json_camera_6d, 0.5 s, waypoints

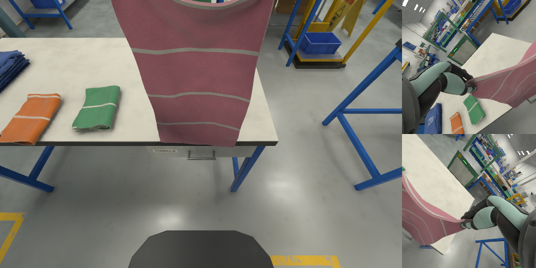R 93 -215 235, 0 55 83, -1 -83 55, 0, tips 11 32 106, 19 42 105, 4 43 106. L -117 -216 235, 0 55 83, 0 83 -55, 0, tips 15 -37 104, 20 -48 106, 4 -43 104. Base. Head 0 46. Camera 1306, 0 -56 -83
{"right": {"position": [0.093, -0.215, 0.235], "rotation": [-1.000, 0.004, -0.003, -0.005, -0.832, 0.555], "gripper": 0.000, "thumb": [0.011, 0.032, 0.106], "index": [0.019, 0.042, 0.105], "middle": [0.004, 0.043, 0.106]}, "left": {"position": [-0.117, -0.216, 0.235], "rotation": [1.000, -0.003, 0.003, 0.004, 0.832, -0.554], "gripper": 0.000, "thumb": [0.015, -0.037, 0.104], "index": [0.020, -0.048, 0.106], "middle": [0.004, -0.043, 0.104]}, "base": [0.000, 0.000, 0.000], "head": [0.000, 0.798]}

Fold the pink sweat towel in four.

{"right": {"position": [0.093, -0.202, 0.277], "rotation": [-1.000, 0.003, -0.003, -0.004, -0.839, 0.544], "gripper": 0.000, "thumb": [0.015, 0.057, 0.096], "index": [0.016, 0.028, 0.099], "middle": [0.004, 0.035, 0.102]}, "left": {"position": [-0.117, -0.202, 0.277], "rotation": [1.000, -0.002, 0.003, 0.004, 0.839, -0.543], "gripper": 0.000, "thumb": [0.015, -0.054, 0.097], "index": [0.017, -0.034, 0.100], "middle": [0.004, -0.039, 0.102]}, "base": [0.000, 0.000, 0.000], "head": [0.000, 0.796]}
